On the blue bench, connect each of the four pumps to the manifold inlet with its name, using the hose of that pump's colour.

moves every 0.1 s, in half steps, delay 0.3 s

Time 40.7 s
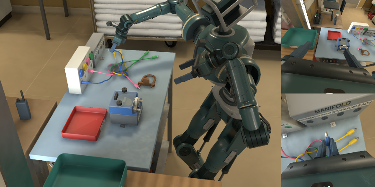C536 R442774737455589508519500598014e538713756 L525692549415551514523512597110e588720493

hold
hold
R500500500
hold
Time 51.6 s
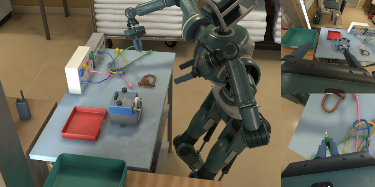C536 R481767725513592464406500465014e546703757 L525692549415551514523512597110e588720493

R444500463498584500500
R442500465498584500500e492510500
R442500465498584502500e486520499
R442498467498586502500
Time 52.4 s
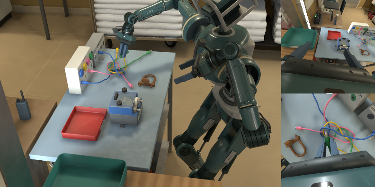C536 R456767710468591473435500576014e541709756 L525692549415551514523512597110e588720493

R427516472500584504500
R431524481500574504500
R442530489502556502500
R460530498502536500500
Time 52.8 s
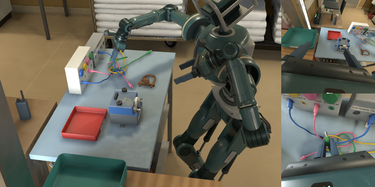C536 R442769703457590495490500599015e526728749 L525692549415551514523512597110e588720493

R476522503500518500500
R488512503
R496506502
R498504502
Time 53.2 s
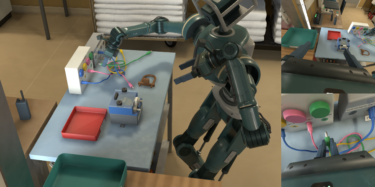C536 R432775701457590508519500598015e516737741 L525692549415551514523512597110e588720493

hold
R500502500
hold
hold
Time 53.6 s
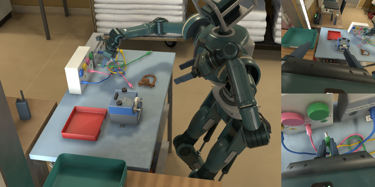C536 R432776702457590508519500598015e516738740 L525692549415551514523512597110e588720493

hold
R490502502500500496500
R478504505498500490500
R472504505499500488500
R472504505498500490500
R474502505498500494500
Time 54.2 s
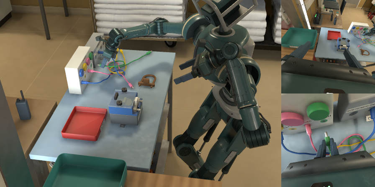C536 R430776702459591508519500598015e514738738 L525692549415551514523512597110e588720493

R478502505
R482500503
R484500503
R482498503
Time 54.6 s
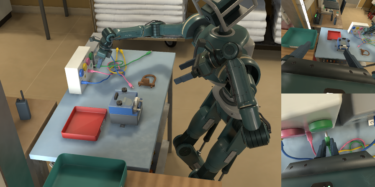C536 R425777703465594507519500598015e509739733 L525692549415551514523512597110e588720493

R480500503
R474500505
R470500505
R468502506
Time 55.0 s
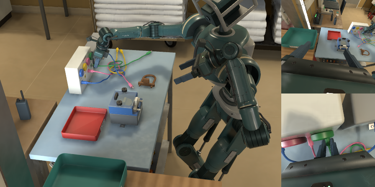C536 R422777704466594507519500598014e507739731 L525692549415551514523512597110e588720493

R464502506
R468502506
hold
R478502505
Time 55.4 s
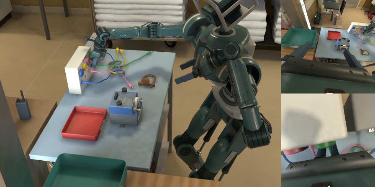C536 R419777704468594507519500598015e505739728 L526691549415550514523512597110e588720493

R488500501
R498500500
R504500498
hold
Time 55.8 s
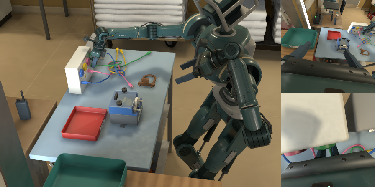C536 R419777704468595507519499598014e505739729 L526691549415550514523512597110e588720493

R504498498
hold
hold
R502498500
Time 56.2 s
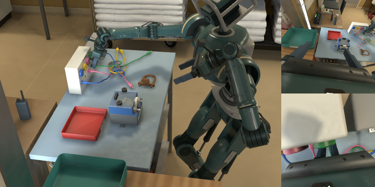C536 R419777704465594507519500598014e506739730 L525692549415551514523512597110e588720493

hold
R502498500
hold
R500500500
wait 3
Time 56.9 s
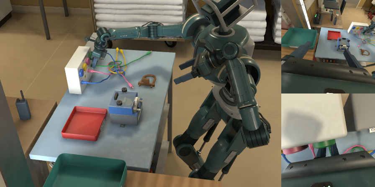C536 R419777704465593507519500598014e506739730 L525692549415551514523512597110e588720493

R500500500500500500514
hold
hold
hold
R504496500
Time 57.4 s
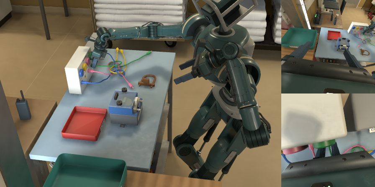C536 R419777704465593507519500598027e506739730 L525692549415551514523512597110e588720493

R518482497
R536466498500504500500
R558456507500518500500
R573456522500534500500
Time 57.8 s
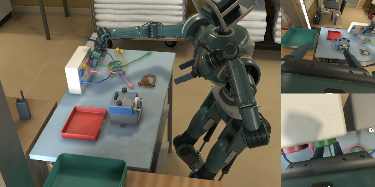C536 R420775704465593507519500598028e507739731 L525692549415551514523512597110e588720493

R586466542500552498500
R593480559500568498500
R593494567500578498500
R589502568500584498500
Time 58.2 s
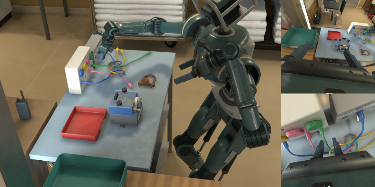C536 R435767708467593515541500591028e514735740 L525692549415551514523512597110e588720493

R587506568500586498500
R585504566500586500500
R583504564500586498500
R583504562500586498500
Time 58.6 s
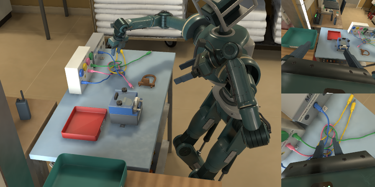C536 R454766722481593530585500553028e525729749 L525692549415551514523512597110e588720493

R585506562500586498500
R587506562500584500500
R589510564500580500500
R585518562500572500500
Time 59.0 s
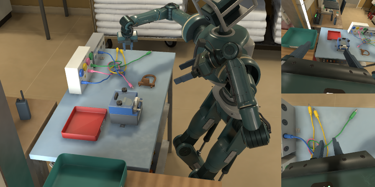C536 R472767735502594535600500493028e535717755 L525692549415551514523512597110e588720493

R570528551500556498500
R550532539500538498500
R529528523500522500500
R513520511500512500500
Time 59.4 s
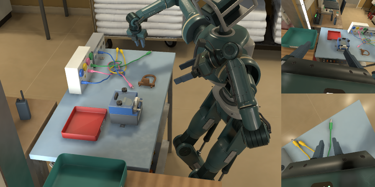C536 R489771748519593530584500445028e546698756 L525692549415551514523512597110e588720493

R504514504
R500508502
R500504500
hold
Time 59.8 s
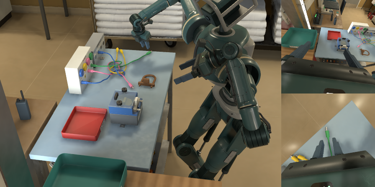C536 R493776751523594527577500436028e547696756 L525692549415551514523512597110e588720493

hold
R502506502
R507526510500504500500
R511548519500506500500
R513554521500506500500
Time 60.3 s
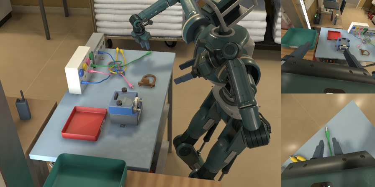C536 R493777751522593527577500436028e547696756 L525692549415551514523512597110e588720493

R511546517
R507532510
R504520506
R502510504
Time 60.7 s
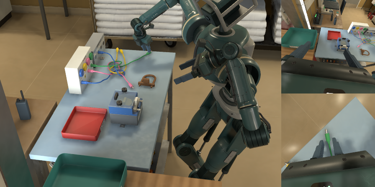C536 R496786755524593527575500433028e546698756 L525692549415551514523512597110e588720493

hold
hold
hold
R500500500500500500472
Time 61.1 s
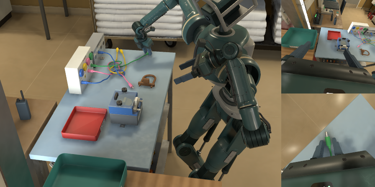C536 R496790756524593527575500433028e545698756 L525692549415551514523512597110e588720493

hold
hold
hold
hold
hold
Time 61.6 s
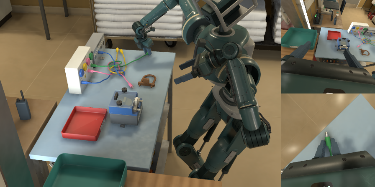C536 R496790756524593527575500433015e545698756 L525692549415551514523512597110e588720493

R500490498
R498470496
R490448496500486500500e518486501
R476432497502464500500e518482499
R462432496502442498500
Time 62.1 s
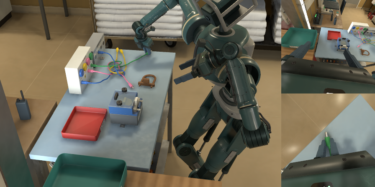C536 R496787756524593527575500433014e546697756 L525692549415551514523512597110e588720493

R448444497502428498500
R436458497502420498500
R432474497504418500500
R430486497504418500500
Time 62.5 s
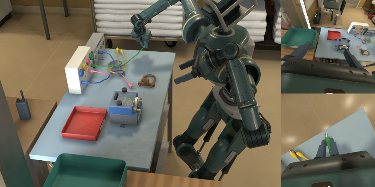C536 R489774755513593535594500466014e549694756 L525692549415551514523512597110e588720493

R430494495504418502500
R430496495502420502500
R430498493502420502500
R430500493502418502500
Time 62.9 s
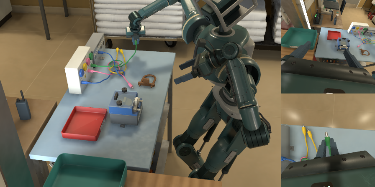C536 R474770754490592539597500525015e547696756 L525692549415551514523512597110e588720493

R428502490502418504500
R426506492502420504500
R424510492502422504500
R430516495502434504500
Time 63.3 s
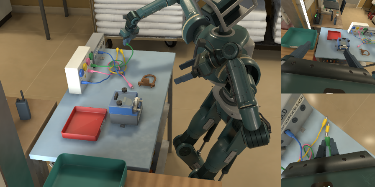C536 R459770753469591527567500575015e546698756 L525692549415551514523512597110e588720493

R442520499502450502500
R460518500502468502500
R476512501
R488508501
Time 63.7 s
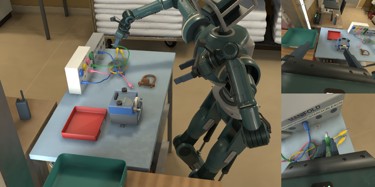C536 R445773752458590511525500597015e541708756 L525692549415551514523512597110e588720493

hold
R498502500
hold
hold
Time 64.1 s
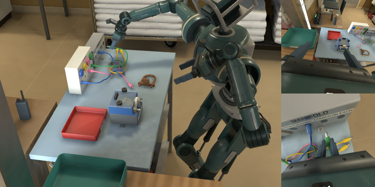C536 R441775752457590509519500598015e539712756 L525692549415551514523512597110e588720493

R500500500
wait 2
R488502503498498494500
R476506507498498490500
R472508507499498488500
R472506505498500490500
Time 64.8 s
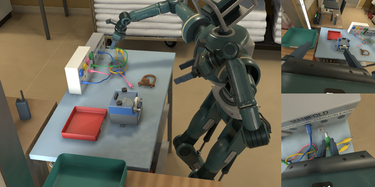C536 R441775752458590508519500598014e537714756 L525692549415551514523512597110e588720493

R474502505498500494500
R478502503
R482500503
R484500503
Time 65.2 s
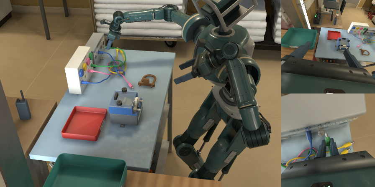C536 R435777753465593506518500598014e529725752 L525692549415551514523512597110e588720493

R482500503
R478498505
R472500507502500502500
R466500508
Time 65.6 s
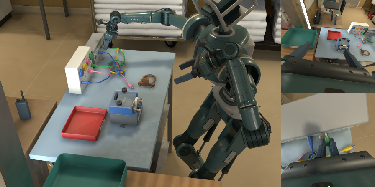C536 R431777754466594506518500598014e525728749 L525692549415551514523512597110e588720493

R466500508
R459502510
R459502510
hold
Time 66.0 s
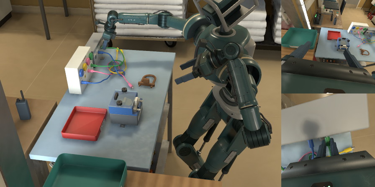C536 R430777754469595506518500598014e521731746 L526691549415550514523512597110e588720493

R478500505
R488500503
R496500502
R502498500
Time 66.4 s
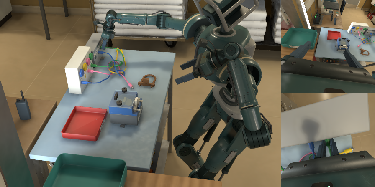C536 R429777754469595506518500598014e520731745 L526691549415550514523512597110e588720493

R502498498
hold
hold
R500498500500500500500
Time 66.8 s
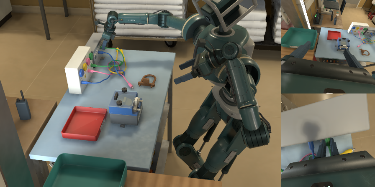C536 R429777754466594507518499598014e523730747 L525692549415551514523512597110e588720493

R502498500
hold
hold
R502498500500500500510
R502498500500500500508
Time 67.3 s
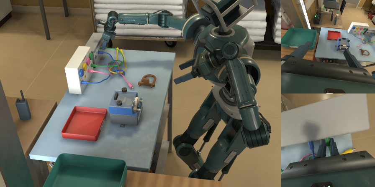C536 R429777754465594507518500598014e523730747 L525692549415551514523512597110e588720493

hold
hold
R502500500
R514488499
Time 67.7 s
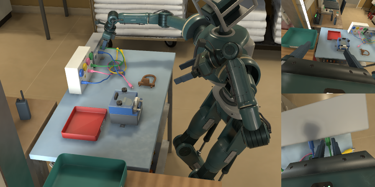C536 R429777754465594507518500598022e523730747 L525692549415551514523512597110e588720493

R528472497500502502500
R536466500500520502500
R536470502500544500500
R532482508500564500500
R529490511500576500500
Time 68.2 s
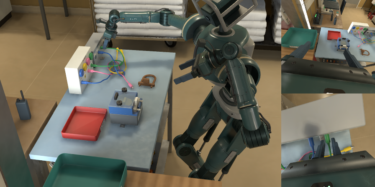C536 R433773754465593508520500598022e528725751 L525692549415551514523512597110e588720493

R527496515500584502500
R527500515502586502500
R525506517502584500500
R525510517500582500500
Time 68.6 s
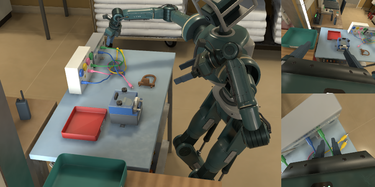C536 R440769756472593523563500577022e529724752 L525692549415551514523512597110e588720493

R523512515502572500500
R519512515502560500500
R513510511502542500500
R510508508500524500500
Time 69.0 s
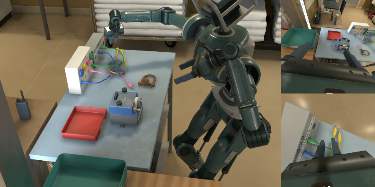C536 R445771760490593536596500527022e524728749 L525692549415551514523512597110e588720493

R508506506500510500500
R506506504
hold
R500502502
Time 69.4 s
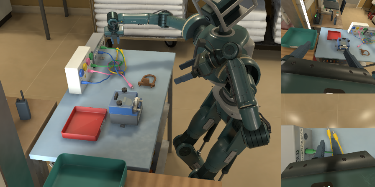C536 R448773762500592538600500501022e523730747 L525692549415551514523512597110e588720493

hold
hold
hold
hold
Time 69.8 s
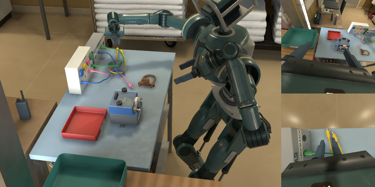C536 R448773762500592538600500500022e523730748 L525692549415551514523512597110e588720493

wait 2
R498500498
hold
R500500500
hold
R500500500
R499502484
R498506466500498500500
R495520470500496500500
